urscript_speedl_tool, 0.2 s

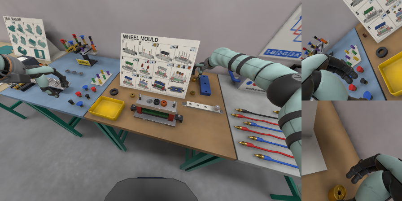R 297 408 556, -1 100 0, -25 0 97, 40, tips 13 13 104, 20 66 105, 5 66 105. L -325 250 261, 0 100 0, -1 0 -100, 37, tips 13 -15 105, 20 -64 105, 6 -64 105. Base. Head 1 39. Camera 1302, 0 77 64, 100 0 0

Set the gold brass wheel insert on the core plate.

speedl(in_tool([0.001, -0.001, 0.079, 0.00, 0.00, 0.00]), a=5) # right
rq_move(128) # right
set_thumb([0.000, 0.000, 0.000]) # right
set_index([0.000, 0.000, 0.000]) # right
set_middle([0.000, 0.000, 0.000]) # right
speedl(in_tool([0.000, 0.000, 0.000, 0.00, 0.00, 0.00]), a=5) # left
rq_move(139) # left
set_thumb([0.000, 0.000, 0.000]) # left
set_index([0.000, 0.000, 0.000]) # left
set_middle([0.000, 0.000, 0.000]) # left
set_base([0.000, 0.000, 0.00])
set_head([0.00, 0.00])
